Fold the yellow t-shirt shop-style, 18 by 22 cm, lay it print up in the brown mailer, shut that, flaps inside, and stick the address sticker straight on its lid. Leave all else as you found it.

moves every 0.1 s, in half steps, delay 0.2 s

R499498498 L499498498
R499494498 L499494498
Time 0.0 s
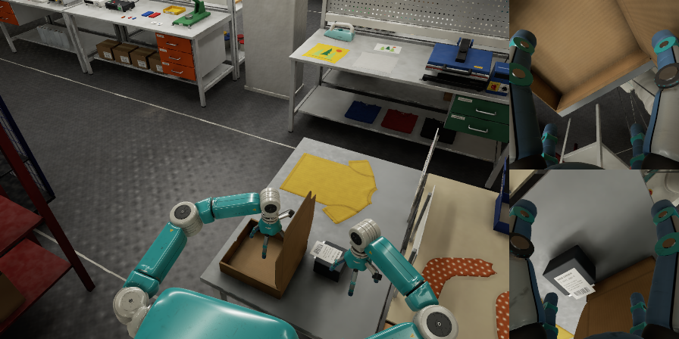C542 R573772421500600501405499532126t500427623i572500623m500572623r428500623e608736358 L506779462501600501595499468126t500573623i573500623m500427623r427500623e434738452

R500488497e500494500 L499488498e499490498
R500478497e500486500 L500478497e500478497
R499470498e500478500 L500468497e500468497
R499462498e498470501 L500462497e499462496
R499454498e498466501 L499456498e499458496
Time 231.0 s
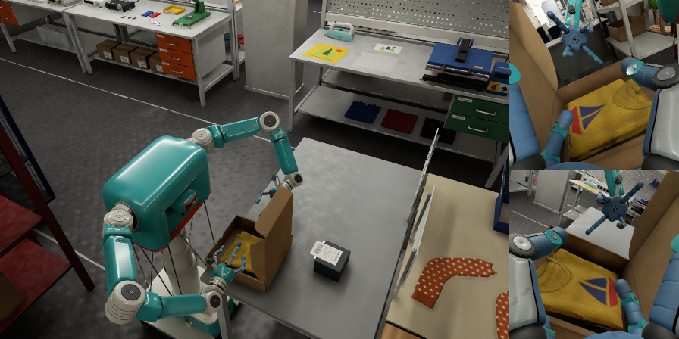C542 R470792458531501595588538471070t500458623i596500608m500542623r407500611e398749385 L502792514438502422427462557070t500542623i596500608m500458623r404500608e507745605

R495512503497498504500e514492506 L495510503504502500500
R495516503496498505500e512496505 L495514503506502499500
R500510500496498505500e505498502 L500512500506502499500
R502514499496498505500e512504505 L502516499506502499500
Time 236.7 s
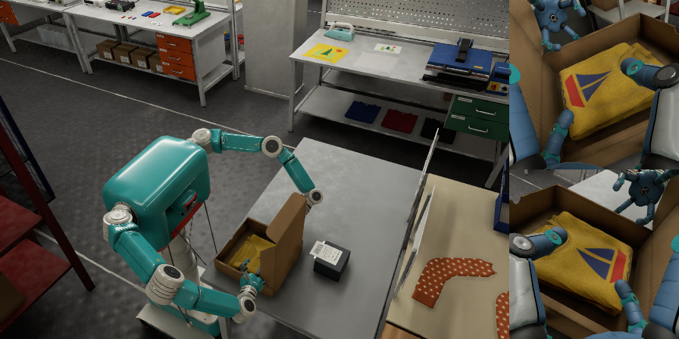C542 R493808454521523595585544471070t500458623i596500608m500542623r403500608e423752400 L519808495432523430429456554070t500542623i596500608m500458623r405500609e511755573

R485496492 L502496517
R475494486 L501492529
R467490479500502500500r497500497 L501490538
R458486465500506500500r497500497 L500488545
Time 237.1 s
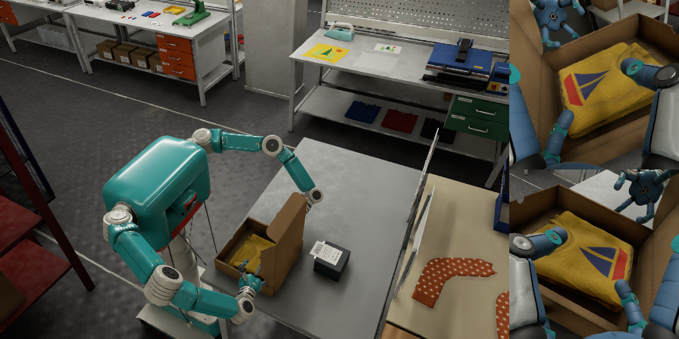C542 R490808452521523595585544471070t500458623i596500608m500542623r407500612e421751399 L520807498432523430429456554070t500542623i596500608m500458623r404500608e511754576

R451484456500508500500 L501484551
R450476451502510504500 L507476553503498505500
R459470449505512511500e454466476 L516468553508496512500
R467458449508512521500 L524456548513492516500
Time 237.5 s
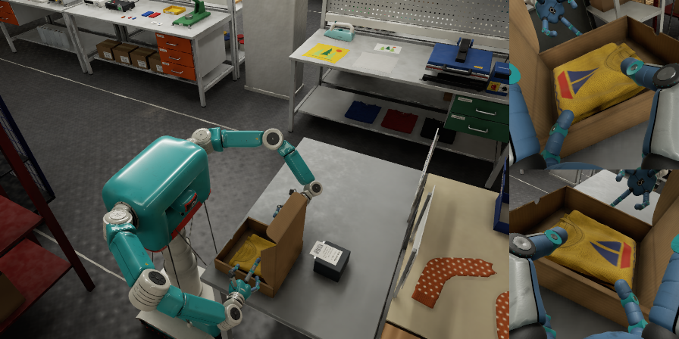C542 R481805443526522594582545466070t500458623i596500608m500542623r408500612e410746391 L521805509433523430429454553070t500542623i596500608m500458623r404500608e511750584

R476446452511512526500 L531446543517488520500
R485440463513512529500 L527442531520488526500
R497438477514512531500 L521438514520488526500
R511442486514512531500 L518442500520488526500
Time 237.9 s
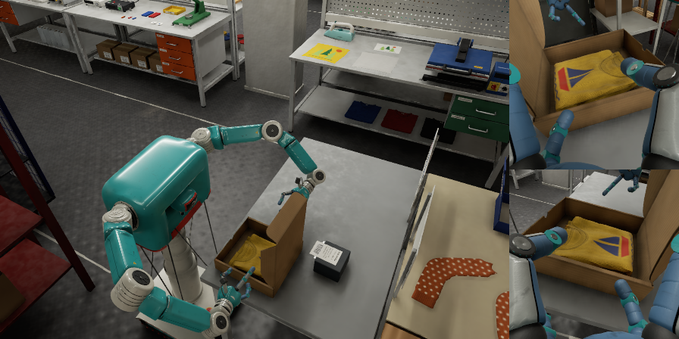C542 R476794432532521593569562463070t500458623i596500608m500542623r408500612e403737388 L527794518435521427433438541070t500542623i596500608m500458623r404500608e510744590

R518446486513512529500 L520446490520488526500
R524446486513512529500 L524448486520488526500
R529446486514512531500 L527446482521488528500
R529450486514512531500 L527450482521488528500
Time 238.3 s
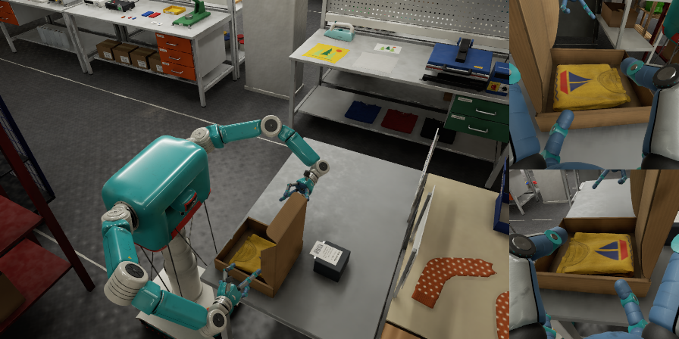C542 R480783429535520591549579464070t500458623i596500608m500542623r408500612e402730390 L532783516438520424444421525070t500542623i596500608m500458623r404500608e510738589

R529450486515512530500 L527450482518488527500
R529452490514512527500 L523452479516488523500
R530454498509508522500 L517454476514490520500
R531458504506506517500 L512458471513492516500
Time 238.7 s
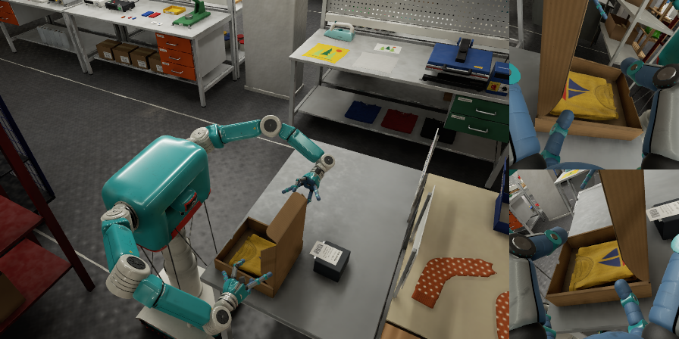C542 R486773426539519590527591469070t500458623i596500608m500542623r408500612e404726392 L538772512441519422459409509070t500542623i596500608m500458623r404500608e509735584

R531464509507506514500 L506464468511494512500
R526472511506506512500 L502470470510496511500
R522476511505504509500 L501476475507496510500
R513482509503502505500 L499484485
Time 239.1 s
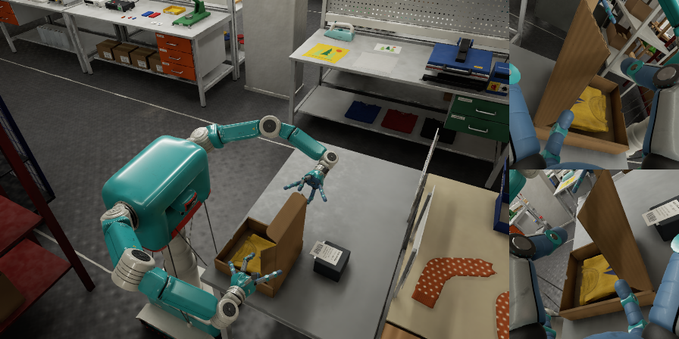C542 R493765427540519589514595473070t500458623i596500608m500542623r408500612e408723395 L540765505442520421469405498070t500542623i596500608m500458623r404500608e509733579

hold
R498496501
L498496501
Li501500499
Li493500506
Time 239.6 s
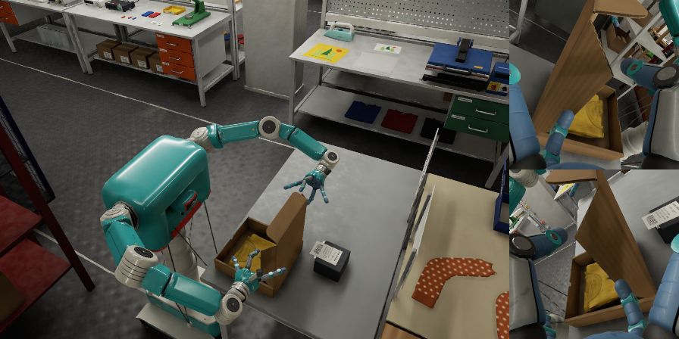C542 R495763428541519589511596474070t500458623i596500608m500542623r408500612e409722397 L540763503443520421471404497070t500542623i596500608m500458623r404500608e509732578

Li484500512
Li489500508
Li493500505
Li496500502
Li494500503
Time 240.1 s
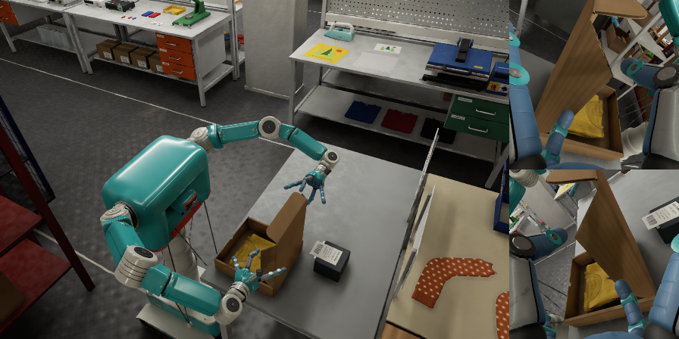C542 R495763428541519589512596474070t500458623i596500608m500542623r408500612e409722396 L540763503443520421471404497070t500542623i584500618m500458623r404500608e509733578

Li495500502
Li495500502
Li494500502
Li494500502
Li494500501
Li494500501
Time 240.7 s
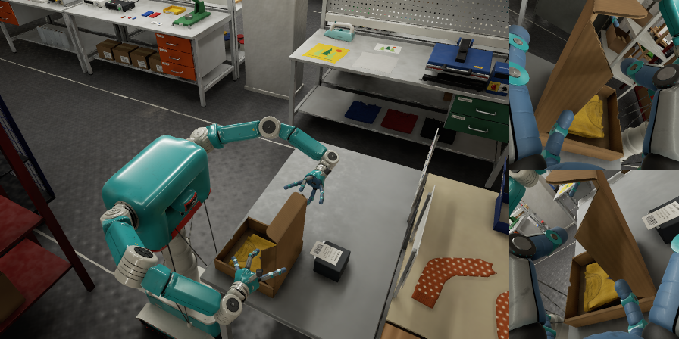C542 R495763428541519589512596474070t500458623i596500608m500542623r408500612e409723396 L540763503443520421471404497070t500542623i576500621m500458623r404500608e509733578

Ri499500501 Li494500501
Ri489500508 Li493500501
Ri482500512 Li493500500
Ri486500509 Li494500500
